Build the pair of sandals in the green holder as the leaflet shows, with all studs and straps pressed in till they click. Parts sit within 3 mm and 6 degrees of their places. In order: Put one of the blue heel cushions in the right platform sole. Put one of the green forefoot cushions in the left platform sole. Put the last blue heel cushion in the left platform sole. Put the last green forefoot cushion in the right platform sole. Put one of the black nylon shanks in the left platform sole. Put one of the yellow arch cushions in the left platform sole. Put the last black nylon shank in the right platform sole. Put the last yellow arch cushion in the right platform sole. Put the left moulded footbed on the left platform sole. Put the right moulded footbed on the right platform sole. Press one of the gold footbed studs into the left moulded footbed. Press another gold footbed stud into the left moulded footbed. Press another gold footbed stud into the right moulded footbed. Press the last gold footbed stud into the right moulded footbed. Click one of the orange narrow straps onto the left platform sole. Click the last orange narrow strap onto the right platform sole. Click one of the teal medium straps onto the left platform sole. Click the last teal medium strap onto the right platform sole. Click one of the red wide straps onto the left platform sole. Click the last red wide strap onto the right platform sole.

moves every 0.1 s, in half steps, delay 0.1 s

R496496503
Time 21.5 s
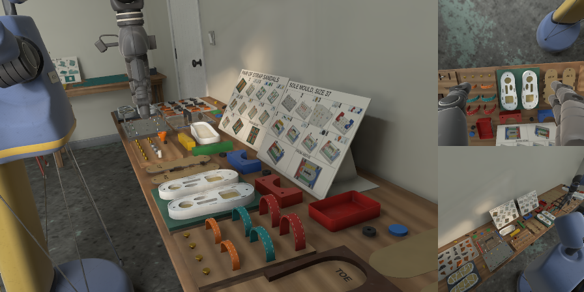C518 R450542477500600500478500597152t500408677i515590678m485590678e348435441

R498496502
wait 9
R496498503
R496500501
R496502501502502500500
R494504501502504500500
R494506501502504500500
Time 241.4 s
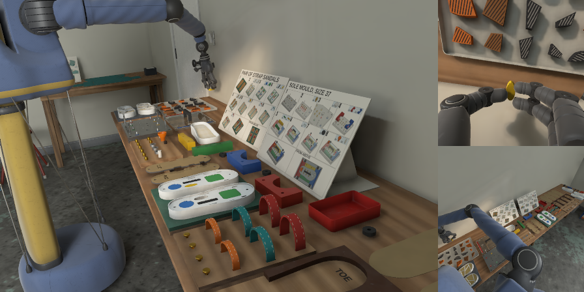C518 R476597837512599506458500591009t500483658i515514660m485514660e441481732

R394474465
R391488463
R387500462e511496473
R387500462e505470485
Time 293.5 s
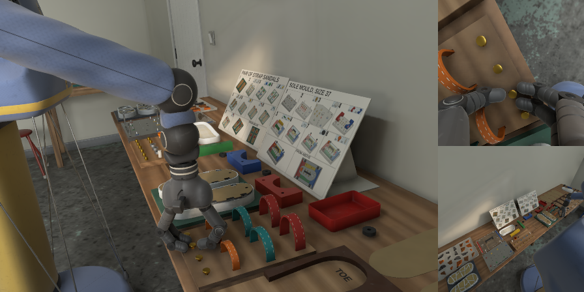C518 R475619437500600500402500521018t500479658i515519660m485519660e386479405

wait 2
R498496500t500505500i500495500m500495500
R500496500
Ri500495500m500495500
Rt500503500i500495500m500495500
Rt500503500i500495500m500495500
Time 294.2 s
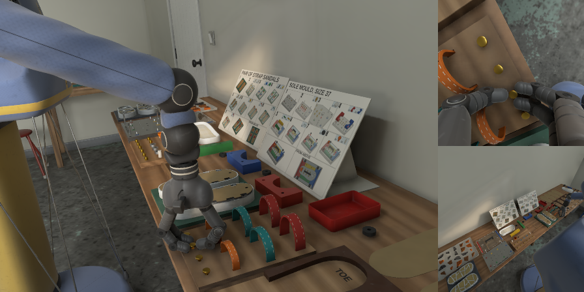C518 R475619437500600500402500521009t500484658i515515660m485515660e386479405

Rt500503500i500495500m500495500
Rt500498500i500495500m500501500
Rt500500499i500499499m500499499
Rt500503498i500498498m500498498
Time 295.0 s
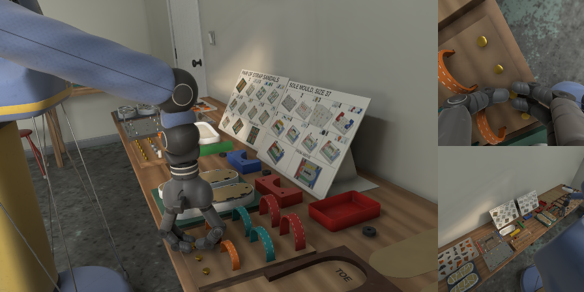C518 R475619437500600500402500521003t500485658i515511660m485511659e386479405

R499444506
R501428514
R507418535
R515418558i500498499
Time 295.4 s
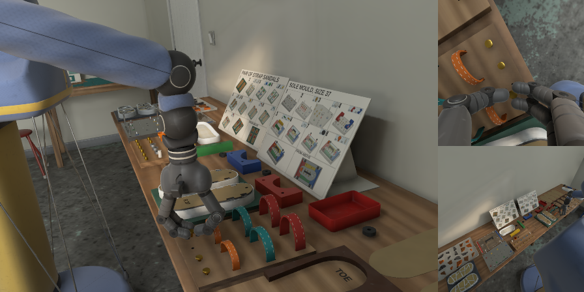C518 R475609438500600500402500521003t500485658i515511660m485511659e382477404

R521436580t500503499m500497500e542478519
R524458595
R525478603m500497499
R526490605i500497499
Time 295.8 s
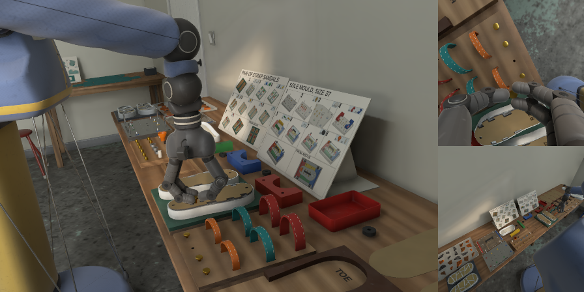C518 R479596453500600499402501521003t500486658i515511660m485511660e389473407

R524496605e570496536
R524496607502500500500e573494543
R524496607e571494544
R526496607
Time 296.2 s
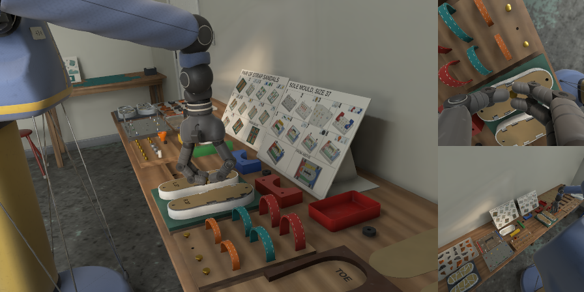C518 R484595475500600499402500521002t500486659i515511660m485510660e404471415

R526496605
R526498605
R525496603e567502555
R526498605e568502561
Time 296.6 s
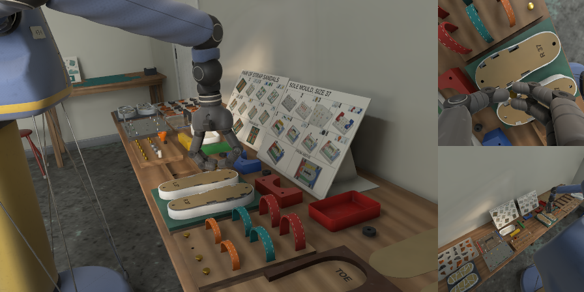C518 R491595501500600500402500521002t500486659i515511660m485510660e423471430

R523504602e567504565
R519516594
R515530568
R507542539
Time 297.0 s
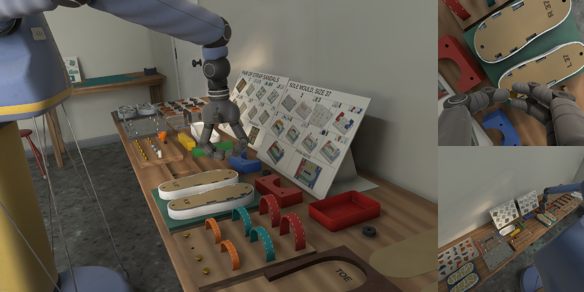C518 R496598521500600500402500521002t500486659i515511660m485510660e436473443

R501536514
R499526504
R498512500
hold
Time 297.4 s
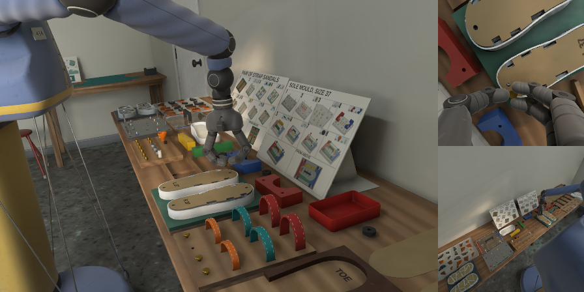C518 R497605524500600500402500521002t500486659i515511660m485510659e438477445

hold
hold
hold
R502498500
R506500497
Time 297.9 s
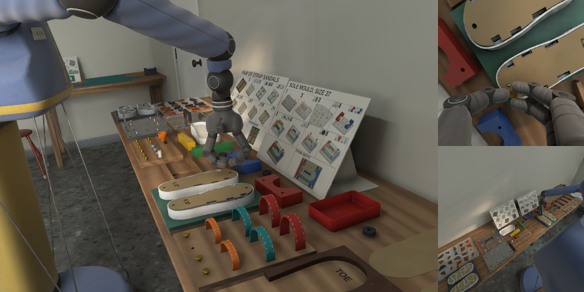C518 R497606524500600500402500521002t500486659i515511660m485510659e438477444

R506504497
R506504497
R504506497
R502506498
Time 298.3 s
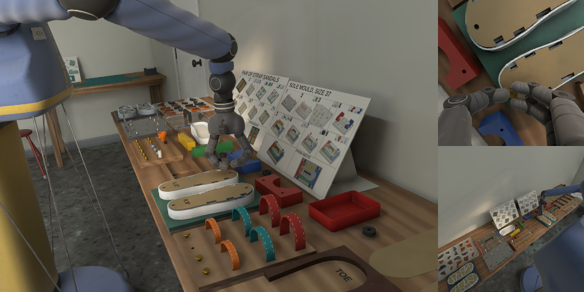C518 R498607523500600500402500521002t500486659i515510660m485510659e438478445

R500506500
R500504502
R498502502
R498502502
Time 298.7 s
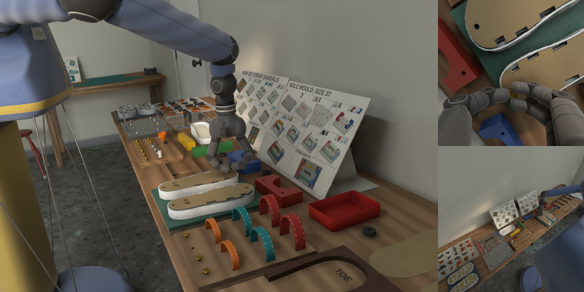C518 R499609522500600500402500521002t500486659i515510660m485510659e438479445

R498502502
R498502502
R498502500
R498502500
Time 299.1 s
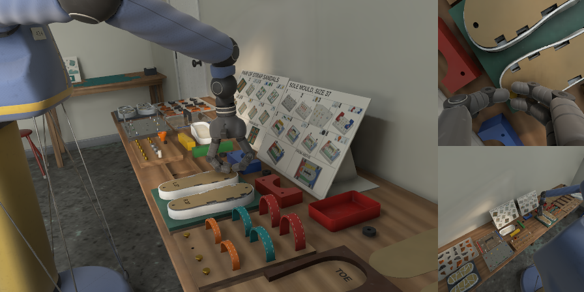C518 R499610522500600500402500521002t500486659i515510660m485510660e438479445

hold
R496500503
R496502503
R498502502
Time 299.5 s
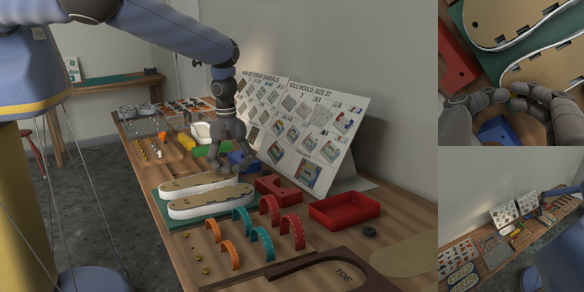C518 R499611522500600500402500521002t500486659i515510660m485510660e438480445

R498496502
hold
hold
hold
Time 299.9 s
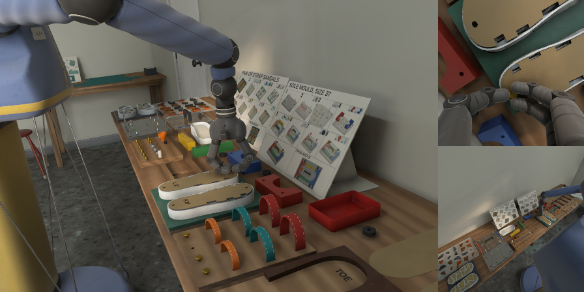C518 R499611522500600500402500521002t500486659i515510660m485510660e438480445

hold
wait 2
Rt500500499i500502500m500502500
Rt500496499i500507500m500507500
Rt500493500i500509500m500509500
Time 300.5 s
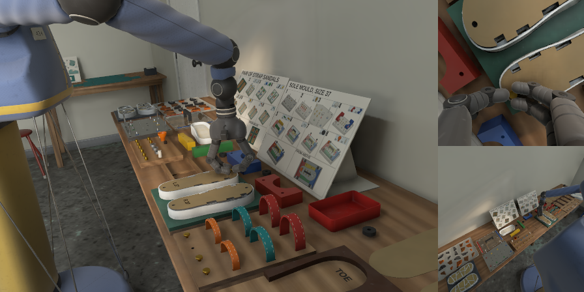C518 R499611522500600500402500521003t500485658i515511660m485511660e438480445

Ri500509500m500508500
Ri500507501m500506501
Ri500502500m500502500
hold
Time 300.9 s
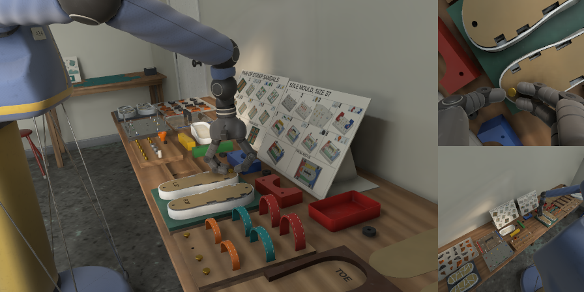C518 R499611522500600500402500521019t500479658i515520660m485520660e438480445

Ri500499500m500499500
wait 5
R498484502
R496474499
R484476491
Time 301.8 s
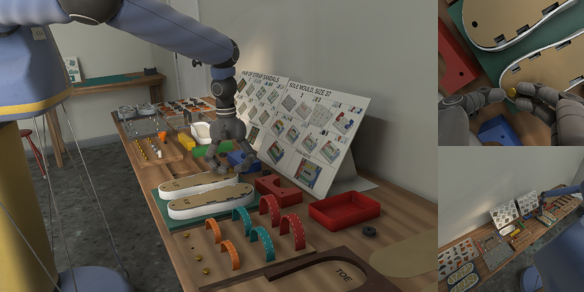C518 R499610522500600500402500521019t500479659i515520660m485519660e438480445

R474488480
R479500484
R491508496
R495506507
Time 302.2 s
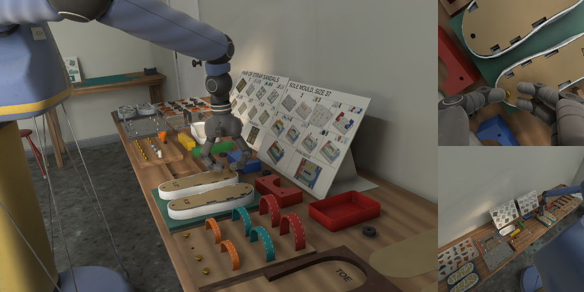C518 R495607519500600500402500521019t500479659i515520660m485519660e435478441

R494500513
R490496514
R488498512
R490500512t500500501
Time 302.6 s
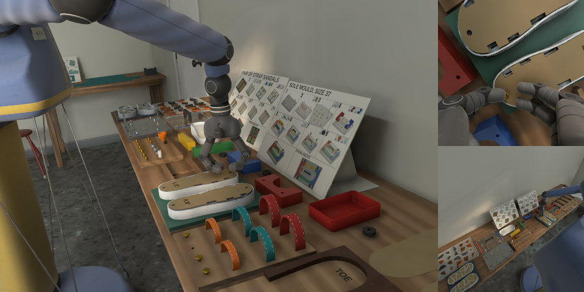C518 R495608521500600500402500521018t500479658i515520660m485519660e435479442

R490502512
R490502512
R488502512
R488502514
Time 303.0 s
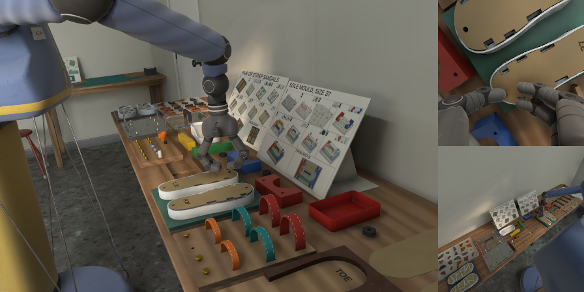C518 R493608522501600500402501522019t500479658i515520660m485519660e436479442

R488504514t500501502
R492500510t500501500
R491496508
R493490505t500500499
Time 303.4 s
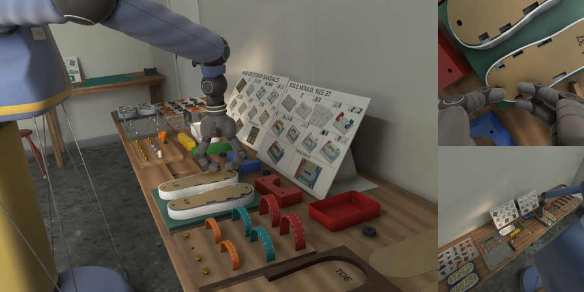C518 R492609525500600500402500521018t500479659i515520660m485519660e436480443

R500486502
R526488489
R547494481e510496510
R538506485e508498511
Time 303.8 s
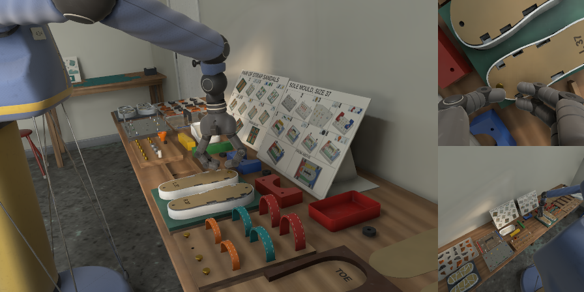C518 R493607524500600500402500521018t500479658i515520660m485519660e437479443

R513512495
R498506502
R494504503
hold
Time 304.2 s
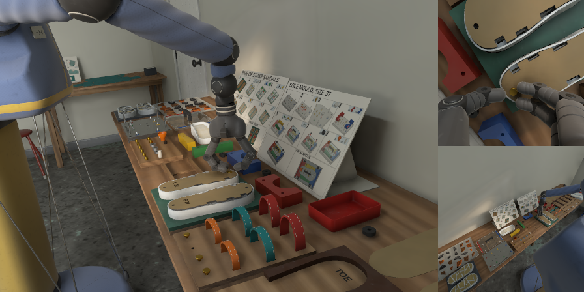C518 R499609522499600500402499521018t500479658i515520660m485519660e438479445

hold
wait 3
R494492503
R492490503
R488492502
